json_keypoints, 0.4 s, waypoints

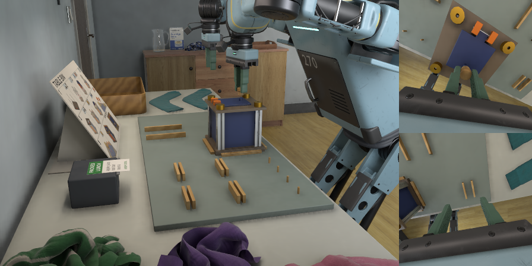R 390 -306 227, 0 0 -100, 1 -100 0, 60. L 364 5 201, 0 0 -100, 26 -96 0, 22. Base. Camera 705 1114 449, -17 -93 -32, -98 19 -2
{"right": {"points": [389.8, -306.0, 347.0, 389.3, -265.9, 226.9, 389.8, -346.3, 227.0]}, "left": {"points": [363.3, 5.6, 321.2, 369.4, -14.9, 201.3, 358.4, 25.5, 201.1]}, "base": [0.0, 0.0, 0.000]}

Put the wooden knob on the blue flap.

{"right": {"points": [389.6, -306.3, 346.9, 389.2, -266.1, 226.9, 389.7, -346.5, 226.9]}, "left": {"points": [365.4, 6.6, 313.4, 369.9, -7.9, 193.4, 362.1, 20.5, 193.3]}, "base": [-0.1, -0.1, 0.000]}
